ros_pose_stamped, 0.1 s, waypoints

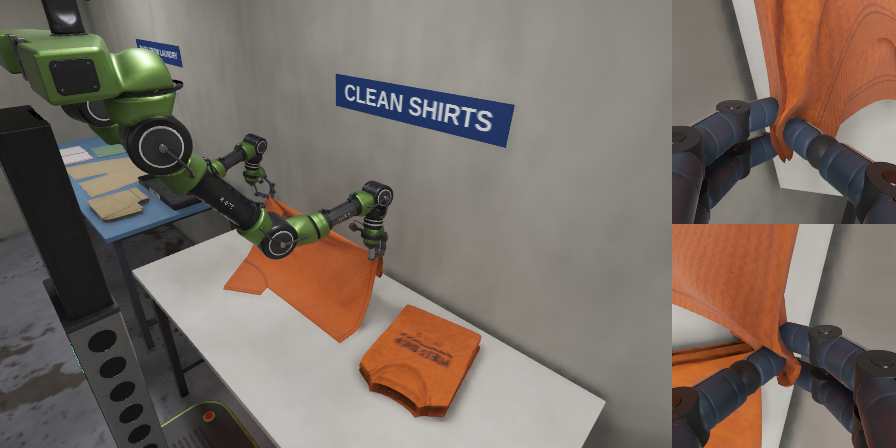R 683 -303 267, 42 15 -90, 84 30 44, 0, tips 0 -7 143, 12 5 147, -12 5 147. L 674 327 265, 42 -14 -90, -85 29 -44, 0, tips 0 8 145, 12 -10 147, -12 -9 147. Base. Camera -173 -1034 1017, 59 64 -50, 74 -68 -1
right_pose: {position: {x: 0.6834, y: -0.3031, z: 0.2667}, orientation: {x: 0.560, y: 0.797, z: 0.186, w: 0.131}}
right_gripper: {position: 0.0000}
right_thumb: {thumb_x: 0.0000, thumb_y: -0.0072, thumb_z: 0.1432}
right_index: {index_x: 0.0115, index_y: 0.0047, index_z: 0.1468}
right_middle: {middle_x: -0.0115, middle_y: 0.0050, middle_z: 0.1468}
left_pose: {position: {x: 0.6737, y: 0.3273, z: 0.2654}, orientation: {x: -0.567, y: 0.792, z: -0.185, w: 0.132}}
left_gripper: {position: 0.0000}
left_thumb: {thumb_x: 0.0000, thumb_y: 0.0078, thumb_z: 0.1451}
left_index: {index_x: 0.0115, index_y: -0.0096, index_z: 0.1470}
left_middle: {middle_x: -0.0115, middle_y: -0.0086, middle_z: 0.1471}
base: {forward: 0.0000, left: 0.0000, turn_left: 0.000}

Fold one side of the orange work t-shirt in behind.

right_pose: {position: {x: 0.6990, y: -0.3028, z: 0.2964}, orientation: {x: 0.567, y: 0.767, z: 0.242, w: 0.179}}
right_gripper: {position: 0.0001}
right_thumb: {thumb_x: 0.0000, thumb_y: 0.0156, thumb_z: 0.1295}
right_index: {index_x: 0.0115, index_y: -0.0166, index_z: 0.1350}
right_middle: {middle_x: -0.0115, middle_y: -0.0162, middle_z: 0.1351}
left_pose: {position: {x: 0.6894, y: 0.3282, z: 0.2954}, orientation: {x: -0.574, y: 0.762, z: -0.239, w: 0.181}}
left_gripper: {position: 0.0003}
left_thumb: {thumb_x: 0.0000, thumb_y: -0.0196, thumb_z: 0.1285}
left_index: {index_x: 0.0115, index_y: 0.0133, index_z: 0.1352}
left_middle: {middle_x: -0.0115, middle_y: 0.0147, middle_z: 0.1351}
base: {forward: 0.0001, left: -0.0001, turn_left: 0.000}
